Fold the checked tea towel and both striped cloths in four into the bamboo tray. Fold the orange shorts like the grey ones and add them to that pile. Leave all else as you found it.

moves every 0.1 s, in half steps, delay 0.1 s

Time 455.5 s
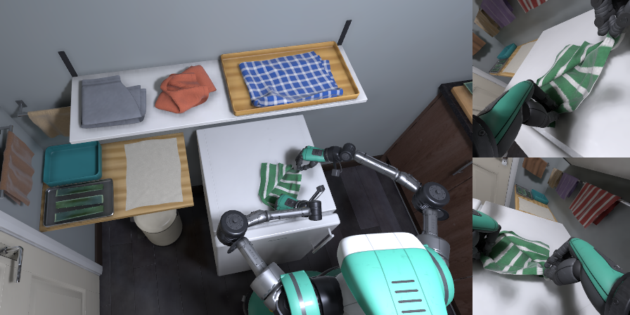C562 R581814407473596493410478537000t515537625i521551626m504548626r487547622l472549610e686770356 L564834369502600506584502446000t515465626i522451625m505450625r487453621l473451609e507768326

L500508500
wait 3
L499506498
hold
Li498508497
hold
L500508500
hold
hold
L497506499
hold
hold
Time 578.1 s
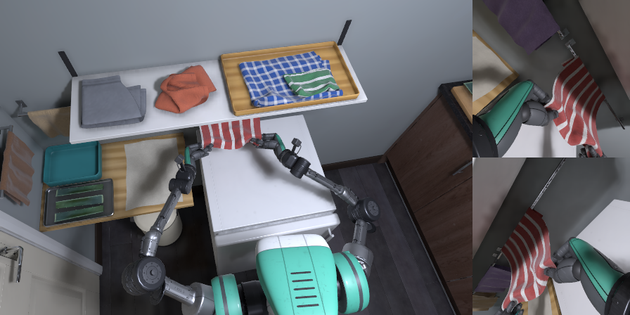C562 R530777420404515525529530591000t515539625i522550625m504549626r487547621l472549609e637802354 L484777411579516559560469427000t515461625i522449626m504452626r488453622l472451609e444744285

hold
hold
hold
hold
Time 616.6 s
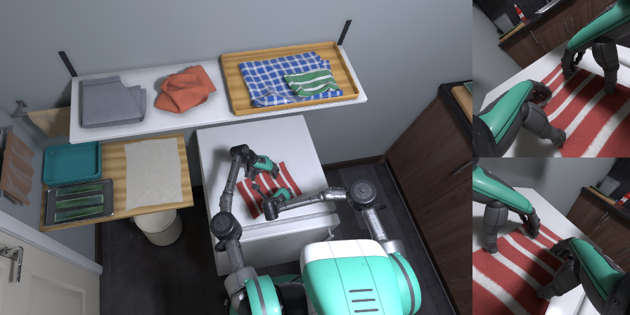C562 R555834379489597522578495562084t515498625i521596626m504597626r487597622l473594607e621764356 L544834403507599484401505486084t515503625i521404625m504403626r487403622l472404607e502780330

R499508503t500499500 L499508498
Lt501498500
Ri500501500r500498500l499502499
Rt500505501i500499500m500499500r500495500l499499500 Lt502498500
Rt500510501i500496501m500498500
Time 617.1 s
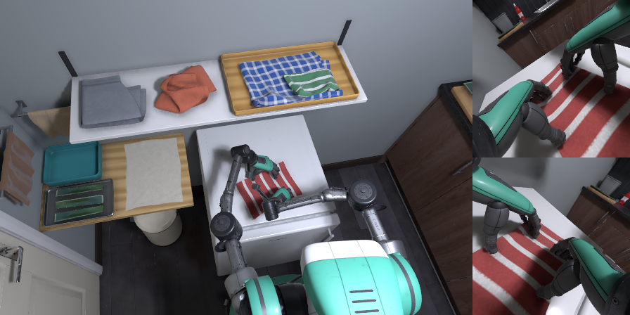C562 R555834380488597522578495562084t515497625i521596626m504597626r487597622l473594607e621764356 L544834403506599484401504486085t514504624i521404625m504403626r487403622l472404607e502780330

Rt501514501i500494501m500497500
Rt500512501 Lt501493500i500506500m500504499r500505500l500505502
Ri500497500m500498500r500497500
Rm500498500l499502499 Lt501492501i500506501m500505500l500505502
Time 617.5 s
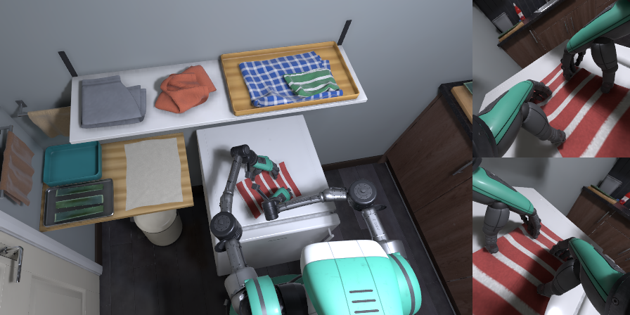C562 R555834379488597522578496562073t516504625i521591627m504594626r487593622l473589609e621764356 L544834403506599484401504486083t514503624i521405625m504404626r487404622l472405607e502780330

Rr500497500 L501508502t500492500i500506500m500505500r500505500l500505501
Ri500499500m500498500 Lm500505500l500505500
Lt500492501m500505500r500505500l500504500
Lt500492501i500505500m500505500r500505500l500504500
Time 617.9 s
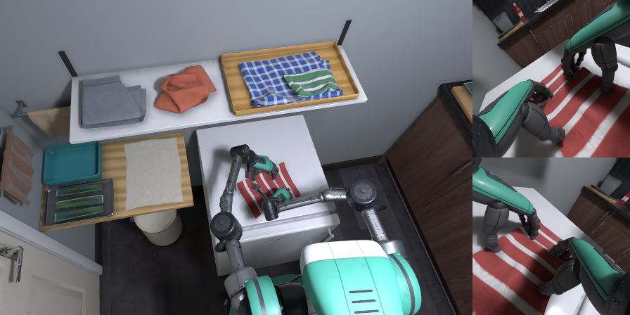C562 R555834379488597522578496562070t516505626i521589627m504592626r487591621l473588609e621764356 L544834403506599484401504486069t515497624i521414625m504411625r487411622l473414609e502780330

Rt499506500l499503499 Li500506500m500505500r500505500l500505500
Rr500498500 Lm500505500r500505500
L500508500i500505500m500505500r500505500l500504500
Ri500499500m500499500l500502499 Li500505500m500505500r500505500l500505500
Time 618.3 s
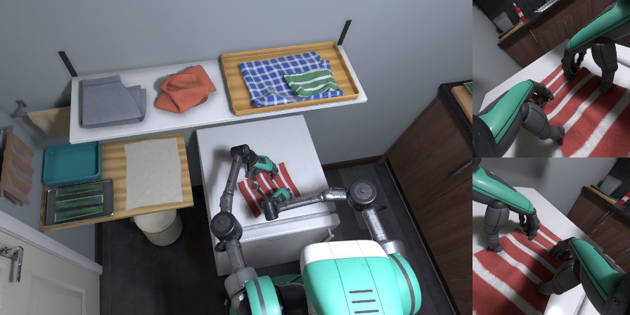C562 R555834379488597522578496562069t516507626i521589627m504592626r487590621l473588609e621764356 L544834403506599484401504486062t516496624i521420625m504416625r487416622l473419609e502780330

Li500505500m500505500r500505500
Rm500499500r500498500 Li500505500m500505500r500505500l500504500
Ri500499499l499502499 Lt499494500i500505500m500505500r500505500l500505500
Rt499505499 Li500505500m500505500r500505500
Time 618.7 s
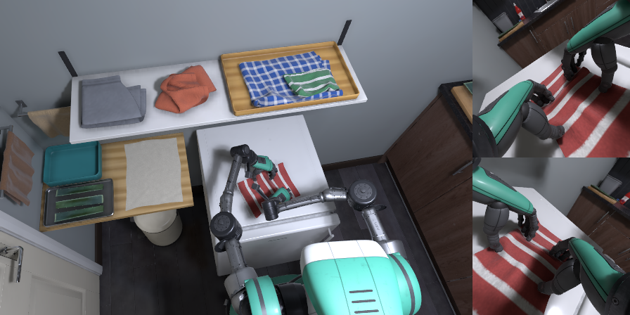C562 R555834379488597522578496562067t516507626i521588627m504591626r487589621l473587610e621764356 L544834403506599484401504486056t516495624i521425625m504422625r487423622l473424609e502780330

Rm500499500 Li500505500m500505500r500505500l500505500
Rt499507499i500498500m500497500r500497500l499501499 Lt500494500i500505500m500505500r500505500l500505500
Rt499508500i500495500m500495500r500494500l499499499 Lt500493500i500505500m500505500r500505500l500505500
Rt499508500i500494500m500494500r500493500l499498499 Lt499493500i500505500m500505500r500505500l500505500
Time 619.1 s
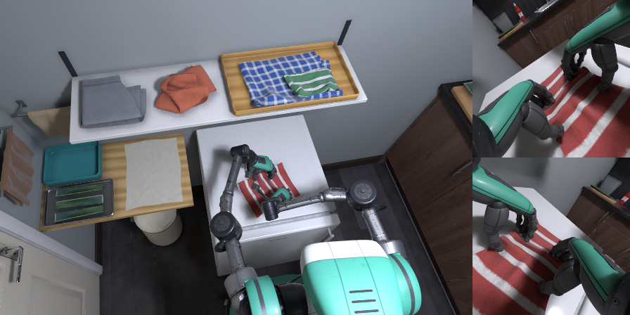C562 R555834380488597522578495562063t516510625i521587626m504590625r487588621l473585610e621764356 L544834403506599484401504486047t516492624i521431625m504428625r487429622l473430609e502780330

Rt499508499i500495499m500494499r500493500l499498499 Lt499492500i500505500m500505500r500505500l500505500
Rt499508499i500495500m500494500r500494500l500497498 Lt499492500i500505500m500505500r500505500l500505500
R501508502t499508499i500494500m500494500r500493500l500496499 Lt499492500i500505500m500505500r500506500l500505500
Rt500507499i500494500m500495500r500493501l500495500 Lt499492500i500505500m500505500r500506500l500505500
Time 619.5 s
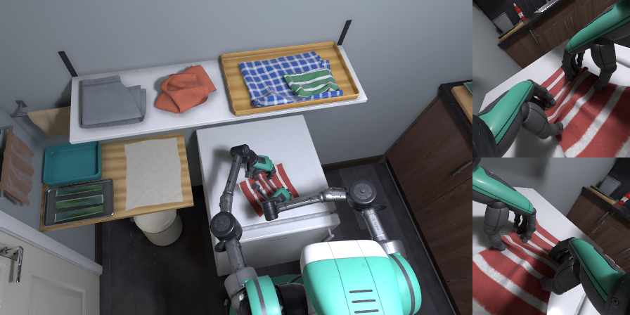C562 R555834380489597522578495562048t516518624i521580625m504582625r488581621l473581610e621764356 L544834403506599484401504486036t516487624i521437625m504434625r487435622l473437609e502780330

R500508500t500506499i500494499m500494499r500493501l500495500 Lt499492500i500505500m500505500r500506500l500505500
Rt500506499i500495499m500494499r500493500l500495500 Lt499492500i500506500m500506500r500506500l500505500
Ri500496500m500495500r499495500l500496500 Lt500493500i500506500m499506500r500506500l500505500
Rt500504500i500497500m500496500r499499500l500496500 Lt500493500i500506500m499506500r500506500l500506500
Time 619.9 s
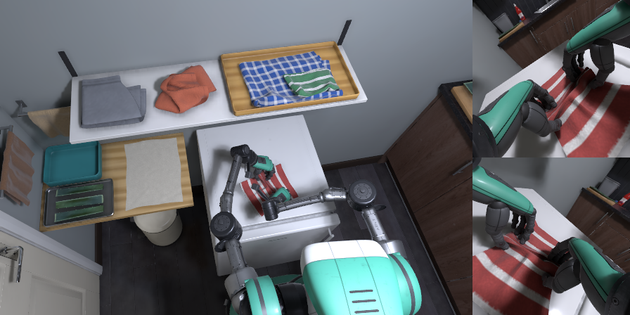C562 R555834380490597522578494562032t516527623i521572625m504575624r488575621l473574609e620764356 L544834403507599484401504486022t515479624i521444626m505440626r487443622l472444609e502780330

Rt500504500i500497500m500497500r499499500l500496500 L498508501t500493500i500506499m500506500r500506500l500506500
Ri500496500m500497500 Lt499493500i500507499m500506500r500506499l500505500
Rt500503499m500497500r499500500l500497500 Lt499492500m500506500r500506499
R500510500t500503499i500496499m500496500l500497500 Lt500493500m500503500
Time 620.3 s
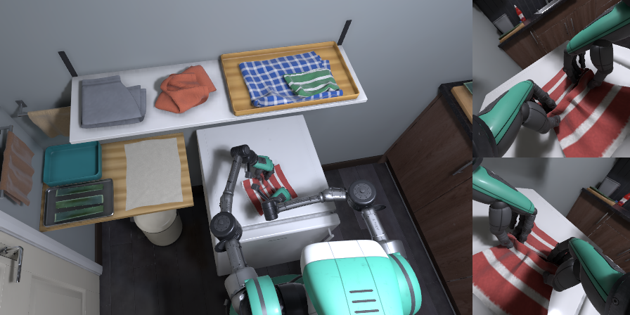C562 R555834380489597522578494562025t516530623i521569625m504571624r488574621l473570609e620764356 L544834403507599484401505486009t515473625i521450625m504446626r487449622l472450610e502780330

Rt500503499m500496500l500497500 Lt500492499m500500499
Lt500495499m500502499
Ri500498500 L496510502t500490498i500503499m500504499
Rt500501500l500499500 Lt501487496i500506498m500505498
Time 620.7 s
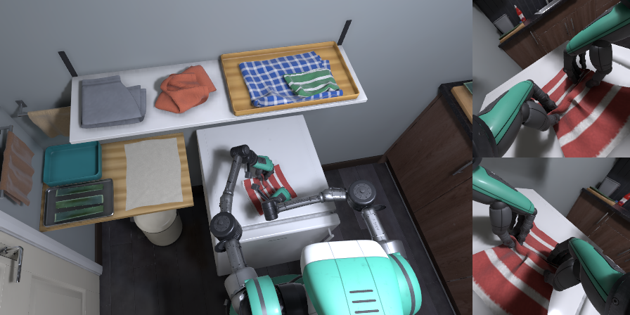C562 R555834380489597523578494562019t516533622i521566624m504569625r488574620l473567609e620764356 L544834403507598484401505486005t515469625i521452625m504447626r487453622l472451609e502780330

Rm500497500 Lt501486496i499506498m500505498
Rt500502500i500498500l500499500 Lt500486496m500505498
hold
Rm500497500r499500501l500499500
Rt500502500i500498500m500496500l500499500
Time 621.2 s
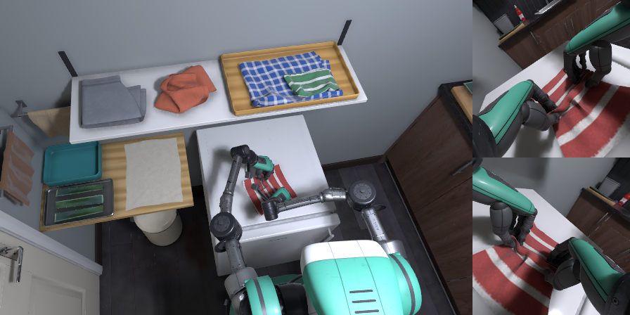C562 R555834380489597523578494562016t516535622i521564625m504568625r488573621l472565609e620764356 L545834403507598484401505486003t515468625i521452625m504449626r487453622l472451609e502780330

hold
Ri500497500l500498500
Rt500502500m500496500r499500501
Ri500497499
Rt500503500i500497499l500499500
Ri500497499m500496499r499500500l500498500
Rt500503499
R498510496t500503499i499496499m500496499
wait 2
R499510498
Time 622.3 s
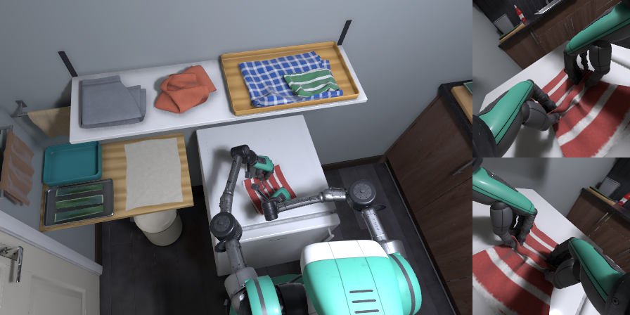C562 R555834380489597523578494562012t515536623i520563625m505565624r488570620l472561609e620764356 L544834403507598484401505486003t515468625i521452625m504449626r487453622l472451609e502780330

Rt500503499
hold
hold
hold
hold
hold
hold
hold
R499512498
R499510498
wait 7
R499512498
hold
R499510498
hold
hold
hold
hold
hold
R499506498 L496506502
R501500497 L496500500
R501490497 L496492500500498500500
R501480497500498500500 L498482496
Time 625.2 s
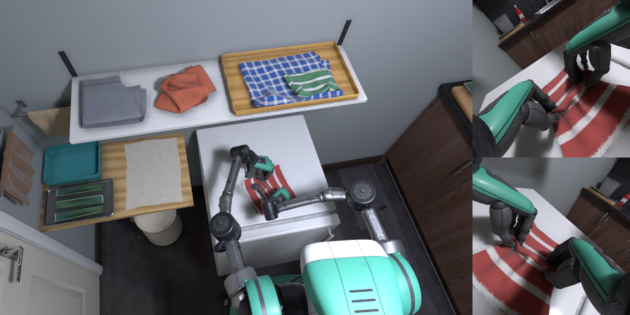C562 R555834380489597522578494562010t515537622i520561624m505563624r488571621l472561609e620764356 L544833402507598484401505486002t515468625i521452625m504450625r487453622l472451609e501781329

R501470497t500501500l500499500 L499470494500496500500
R503466496500496500500t500497501i501501501m499500501 L501464493499496498500
R503464496500496500500t500496501 L501464493
R503466496500496500500t500497501 L501466493499498498500
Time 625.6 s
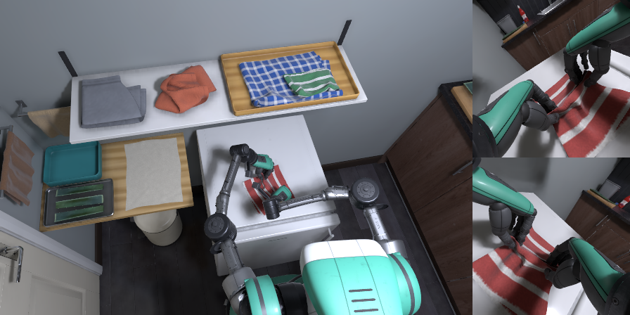C562 R555828379489597522576494564010t515537623i521561625m504562625r487571621l472561609e622762356 L544827401508598484402505483002t515468625i521452625m504450625r487453621l472451609e497780328

R502468499t500499501i500499500m500499500l500499500 L501470493500496500500
R502474499500498500500t500501500 L499476494
R501480497500498500500t500503500i500498500m500499500l500499500 L500482496499498498500
R501488497500498500500t500501501i500497500m500496500r500496501l500495500e504486500 L501488497
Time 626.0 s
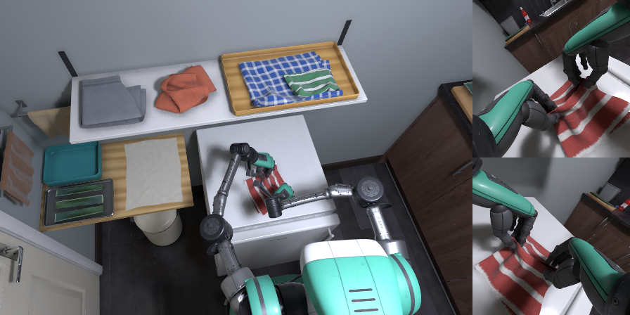C562 R556821379488597522575494566011t515535623i521560625m504562625r487571621l472560609e624759356 L544822400509598484402506481002t515468625i521452625m504450625r487453621l472451609e494778327

Rt500501501i500496500l500495500
Rt500502501i500496500m500495500r500496500l500494500 L500498500
R500500500t500504500i500496500m500495500r500494500
Rt500504500i500496500m500495500
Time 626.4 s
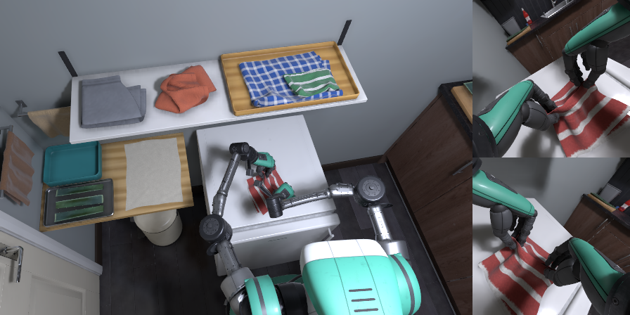C562 R556820379488597522575494566005t515537624i521556625m504557625r487567622l472554609e624757356 L544820400509598484402506481002t515468625i521452625m504450625r487453621l472451609e493778327

Rt500505500i500496500m500495500r500495500 L502500499
Rt500503500m500498500r500494500
Rt500498501i500502501m500504501r500499500l499504501
Rt499483501i500516502m500518502r500512501l498517503
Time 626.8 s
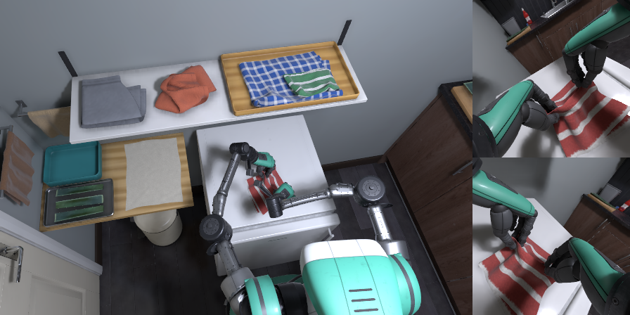C562 R556820379488597522575494566000t515541625i521553626m504552625r487560622l472553609e624757356 L544820400509598484402506481002t515468625i521452625m504450625r487453621l472451609e493778327

Rt500470500i500530501m500528501r500520501l499528502
Rt500469499i499524499m500529499r500523500l501528499
Ri500519498l502518497
Rr500509499l502510497
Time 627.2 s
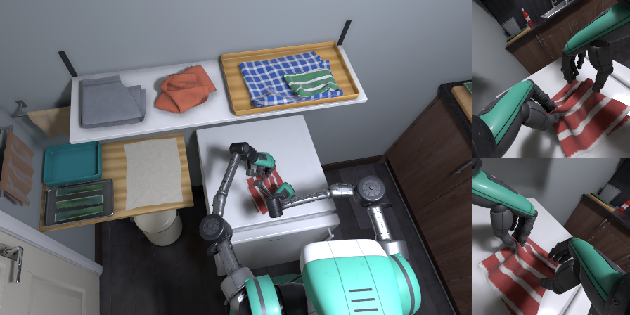C562 R556820379488597522575494566054t515512625i521580626m504582626r487582623l471582611e624757356 L544821400509598484402506481002t515468625i521452625m504450625r487453621l472451609e493778327

Rl501505498
Ri500502500l500505499
Rl499505499
hold
